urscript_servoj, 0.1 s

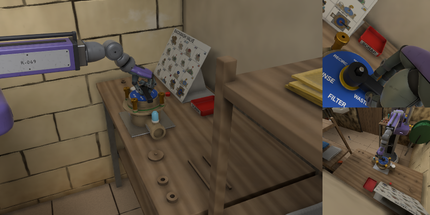R joints 10 85 9 -4 -47 6, 647 -97 164, 2 -1 -100, 97 -24 2, 16, tips 15 34 121, 22 65 122, 5 65 122, -8 28 65, -17 31 56. Torso joints 702. Base. Camera 106 -1050 694, 48 73 -49, 83 -56 -4
servoj([0.1702, 1.4912, 0.009, -0.0720, -0.8260, 0.1021])
rq_move(210)
set_thumb([0.015, 0.034, 0.121])
set_index([0.022, 0.065, 0.122])
set_middle([0.005, 0.065, 0.122])
set_ring([-0.008, 0.028, 0.065])
set_little([-0.017, 0.031, 0.056])
set_torso([0.702])
set_base([0.000, 0.000, 0.0000])

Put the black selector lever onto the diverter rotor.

servoj([0.1839, 1.4923, 0.012, -0.0117, -0.8247, 0.0027])
rq_move(250)
set_thumb([0.017, 0.058, 0.110])
set_index([0.021, 0.052, 0.118])
set_middle([0.005, 0.051, 0.115])
set_ring([-0.008, 0.029, 0.063])
set_little([-0.016, 0.031, 0.057])
